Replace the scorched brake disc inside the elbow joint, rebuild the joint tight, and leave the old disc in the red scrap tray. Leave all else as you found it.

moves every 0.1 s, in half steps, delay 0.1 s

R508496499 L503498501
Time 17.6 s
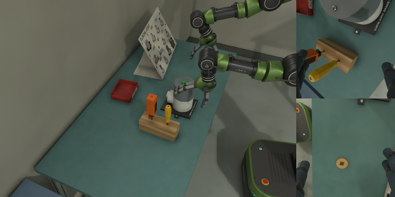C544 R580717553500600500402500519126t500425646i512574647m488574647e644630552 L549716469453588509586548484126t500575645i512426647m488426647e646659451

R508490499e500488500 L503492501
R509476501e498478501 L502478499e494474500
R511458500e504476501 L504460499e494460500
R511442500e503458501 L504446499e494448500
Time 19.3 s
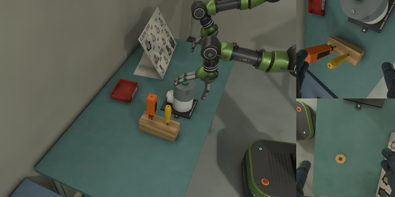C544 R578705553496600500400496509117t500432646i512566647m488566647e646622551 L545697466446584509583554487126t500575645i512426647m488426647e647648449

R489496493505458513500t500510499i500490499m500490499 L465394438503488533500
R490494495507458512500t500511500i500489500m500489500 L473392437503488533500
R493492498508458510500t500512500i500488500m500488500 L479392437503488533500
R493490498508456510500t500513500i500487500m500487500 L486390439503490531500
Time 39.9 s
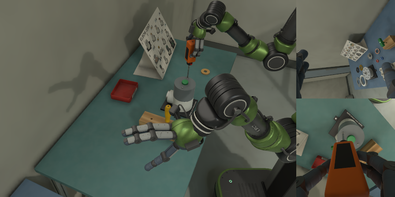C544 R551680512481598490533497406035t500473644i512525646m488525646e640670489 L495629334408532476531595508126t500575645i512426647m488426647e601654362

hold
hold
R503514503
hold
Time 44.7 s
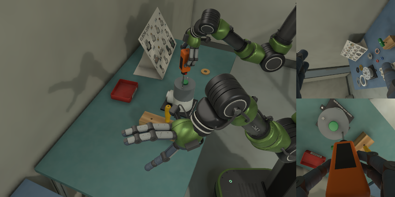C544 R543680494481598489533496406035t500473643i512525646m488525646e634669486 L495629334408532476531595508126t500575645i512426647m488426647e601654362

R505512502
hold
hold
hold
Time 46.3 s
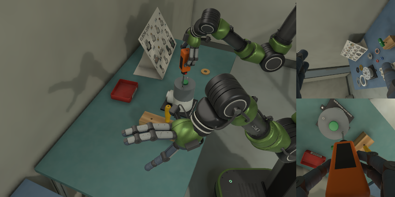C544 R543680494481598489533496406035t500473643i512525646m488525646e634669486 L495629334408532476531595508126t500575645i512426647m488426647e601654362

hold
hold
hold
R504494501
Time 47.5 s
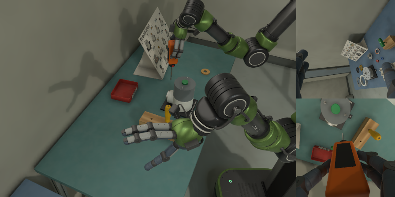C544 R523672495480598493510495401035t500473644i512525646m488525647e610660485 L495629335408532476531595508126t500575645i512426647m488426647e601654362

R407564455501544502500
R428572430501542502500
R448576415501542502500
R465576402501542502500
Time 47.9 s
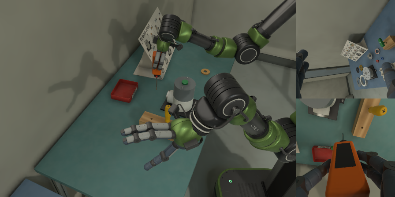C544 R508684486479598499485496401035t500473644i512525646m488525647e600653479 L495629335408532476531595508126t500575645i512426647m488426647e602654362

R478574397501540502500
R487570400500534500500
R496566412498528501500
R501556438498520501500
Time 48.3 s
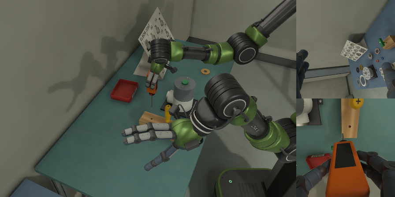C544 R504697469479598504464496407035t500473644i512525646m488525647e594647471 L495629334408532476531595508126t500575645i512426647m488426647e602654362

R504546463498512501500
R503528484
hold
hold
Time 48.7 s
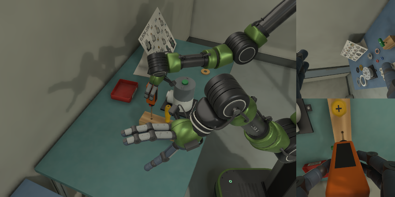C544 R504704464479598505459496409035t500473644i512525646m488525647e593645469 L495629335408532476531595508126t500575645i512426647m488426647e602654362

hold
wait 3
R503496503
R504496505
hold
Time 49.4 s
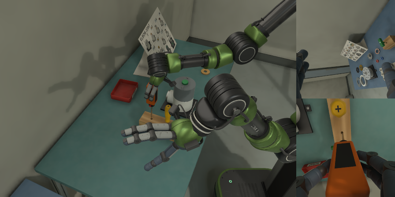C544 R504704464479598505459495409035t500473644i512525646m488525647e593645469 L495629335408532476531595508126t500575645i512426647m488426647e602654362

hold
hold
hold
R504508501500502500500
R505522502
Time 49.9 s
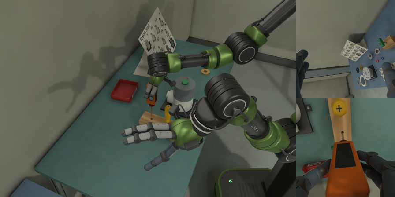C544 R504704464479598505459495409035t500473644i512525646m488525647e593646469 L495629335408532476531595508126t500575645i512426647m488426647e602654362

R505534502
R503540503
R503550501
R503558501
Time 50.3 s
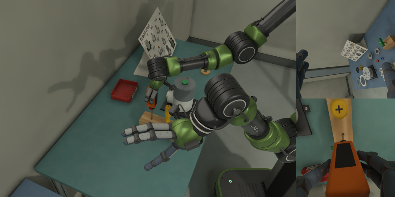C544 R504712464479598505458496409035t500473644i512525646m488525647e592645469 L495629335408532476531595508126t500575645i512426647m488426647e602654362

R504558501
R504550501
R505532502
hold
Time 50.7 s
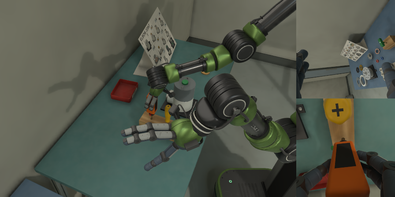C544 R504721464479598505458496409035t500473644i512525646m488525647e590642468 L495629335408532476531595508126t500575645i512426647m488426647e602654362

hold
hold
R503498501t500527490i500475491m500475491
Rt500510498i500491498m500491498
Rt500499500i500501500m500501500
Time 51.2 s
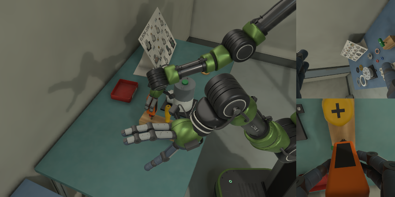C544 R504722464479598505458495409036t500472644i512525646m488525647e589642468 L495629335408532476531595508126t500575645i512426647m488426647e602654362

Rt500498500i500502500m500502500
R505496502t500498500i500503500m500503500
Rt500497500i500504500m500504500
Rt500493501i500508500m500508500
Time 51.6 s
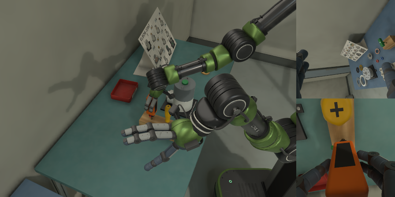C544 R504722464479598505458495409042t500469644i512529647m488529647e589642468 L495629335408532476531595508126t500575645i512426647m488426647e602654362

Ri500506500
Rt500497501m500504500
hold
R503494501i500501500
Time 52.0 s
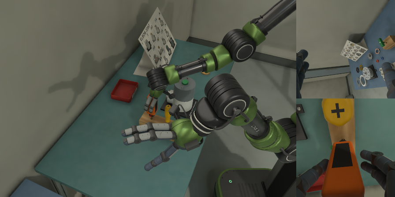C544 R504722464479598505458496409053t500464645i512534647m488535647e589642468 L495629335408532476531595508126t500575645i512426647m488426647e602654362

R503478501
R504456501
R505432502
R505418502
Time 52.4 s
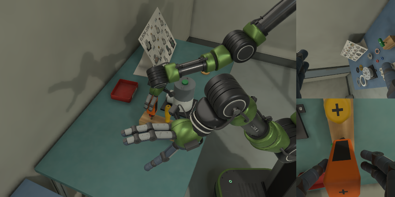C544 R504716464479598505459495409053t500464645i512535647m488535647e591644468 L495629335408532476531595508126t500575645i512426647m488426647e602654362

R503418503
R503428501
R503454501
hold
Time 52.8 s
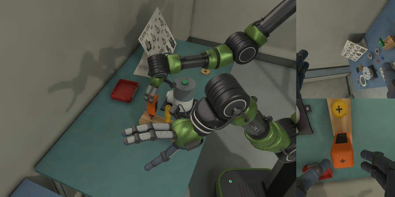C544 R504704464479598505459495409053t500464645i512535647m488535647e593646469 L495629335408532476531595508126t500575645i512426647m488426647e602654362

hold
hold
hold
R515488512500494500500t500492500i500508500m500508500
R528480524501484497500t500483500i500517500m500517500
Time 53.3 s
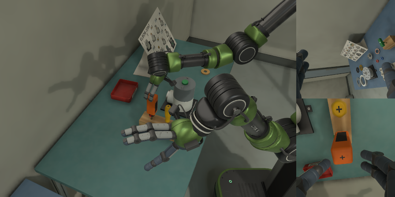C544 R505703464479598505459496409056t500463645i512536647m488536647e593646469 L495629335408532476531595508126t500575645i512426647m488426647e602654362

R545476541502474495500t500476500i500524500m500524500
R558478554502464493500t500473500i500527500m500527500
R564482560504460492500m500520499
R567484561503456490500i500511499m500511499
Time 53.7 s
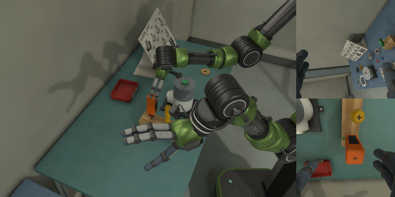C544 R513699472482598502477498403114t500434646i512565647m488565648e603655474 L495629335408532476531595508126t500575645i512426647m488426647e602654362

R563488556503456490500
R560490555503456490500
R558492554505456490500
R558492554505456492500
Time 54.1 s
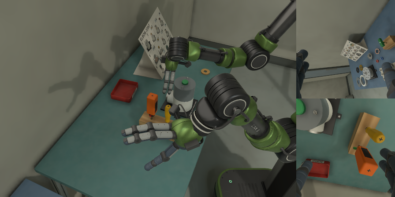C544 R524697481487599499503500400121t500430646i512568647m488568647e614662479 L495629335408532476531595508126t500575645i512426647m488426647e602654362

R560494553505456492500
R560496553503456490500
R562496554503456490500
R563498556503456490500
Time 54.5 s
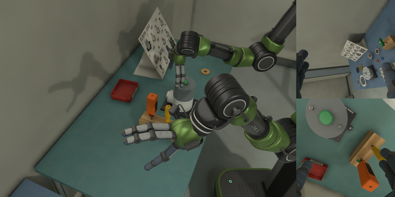C544 R534696490493600499530501404121t500430646i512569647m488568647e625667483 L495629335408532476531595508126t500575645i512426647m488426647e602654362

R565500557504458492500
R563504558504460492500
R556508550504466492500
R544512539502474495500
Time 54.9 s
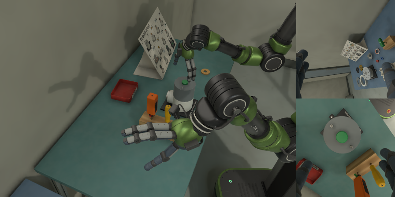C544 R544697500498600500552501414121t500430646i512569647m488568647e636670486 L495629335408532476531595508126t500575645i512426647m488426647e601654362

R527510522501484497500
hold
R505502502
hold
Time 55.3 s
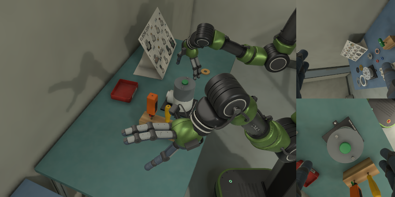C544 R547698503499600500558501418121t500430646i512569647m488568647e640670487 L495629335408532476531595508126t500575645i512426647m488426647e601654362

hold
hold
R503502501 L504502501
R503516501e496516499 L504516501e498516501
R503534501e496534499 L503534501e498534501
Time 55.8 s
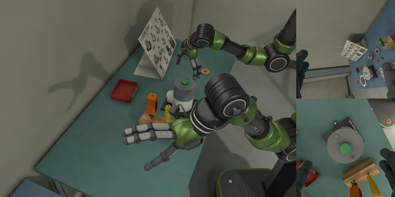C544 R547699503499600500558501418121t500430646i512569647m488568647e640671487 L495630335408532476531595508126t500575645i512426647m488426647e602655362

R503550501e496548499 L503550501e500550500
R500556500e496552499 L501554502e500552500
R500552500e496552499 L503550501e498552501
R502538499e494544500 L503536501e496542499
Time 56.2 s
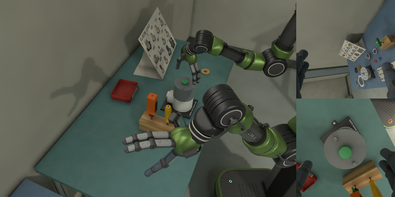C544 R547709503500600500558501418121t500430646i512569647m488568647e640679487 L495639335408532476531595508126t500575645i512426647m488426647e602664362

hold
hold
hold
hold
R503500501
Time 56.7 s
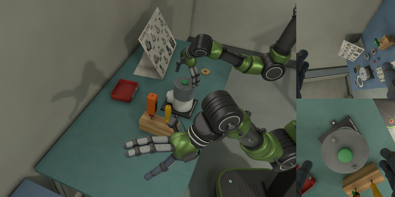C544 R547711503499600500558501418121t500430646i512569647m488568647e640683487 L495642335408532476530595508126t500575645i512426647m488426647e601667362

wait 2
R503512501
R501528504499500498500
R501542504
R501546502
